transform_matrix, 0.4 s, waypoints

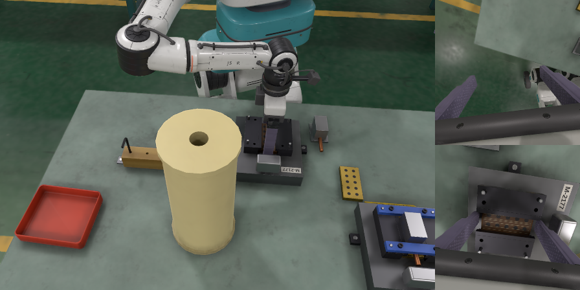R 379 -130 54, 0 0 -100, 90 -43 0, 112. L 398 362 294, 0 0 -100, 0 -100 0, 128. Base. Camera 952 -484 790, -61 22 -76, 34 94 0
right matrix: 0.429 0.903 0.000 0.379 0.903 -0.429 -0.001 -0.130 -0.001 0.000 -1.000 0.054; gripper: 0.112
left matrix: 1.000 0.002 0.001 0.398 0.002 -1.000 0.000 0.362 0.001 0.000 -1.000 0.294; gripper: 0.128
base: 0.000 0.000 0.000

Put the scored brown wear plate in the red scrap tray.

right matrix: 0.429 0.904 0.000 0.379 0.904 -0.429 -0.001 -0.129 -0.001 0.000 -1.000 0.053; gripper: 0.072
left matrix: 1.000 0.002 0.000 0.398 0.002 -1.000 0.000 0.362 0.000 0.000 -1.000 0.293
